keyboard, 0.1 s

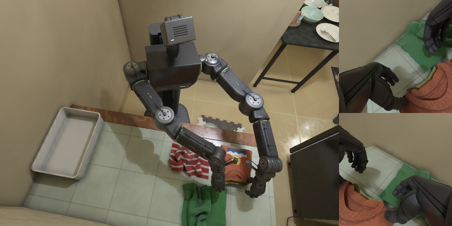R 286 980 126, 33 94 9, -10 13 -99, 37, tips 13 14 105, 17 64 105, 3 64 105, -11 64 102, -24 65 92. L 410 980 105, -5 99 14, 17 -13 98, 36, tips 13 -15 105, 18 -63 105, 3 -64 105, -11 -64 102, -23 -66 92. Base. Camera 1909, 2 89 46, 100 -2 0

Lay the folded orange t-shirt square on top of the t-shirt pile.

R> r4 s1 L> r3 s2 x1
